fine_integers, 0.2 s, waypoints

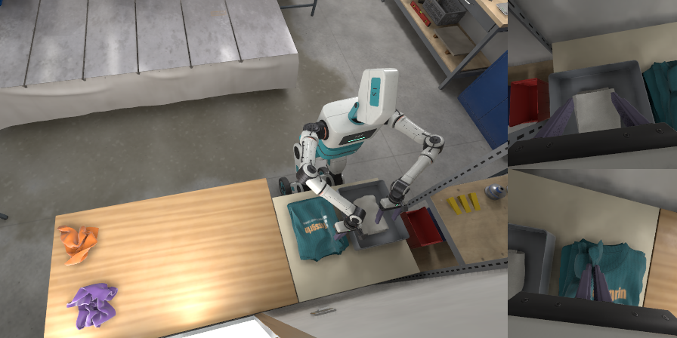R 598 -257 131, 15 -13 -98, -7 -99 12, 6. L 587 35 155, 37 -3 -93, -9 -100 0, 91. Base. Camera 747 -851 1592, -41 17 -90, 29 96 5
59791,-25722,13099,30069,-944,2409,644,58748,3502,15496,30667,-1390,5965,9056,0,0,0

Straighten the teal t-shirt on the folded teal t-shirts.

59839,-25744,13021,28798,-699,2307,767,58762,3517,15486,30663,-1388,5964,9056,-10,0,0
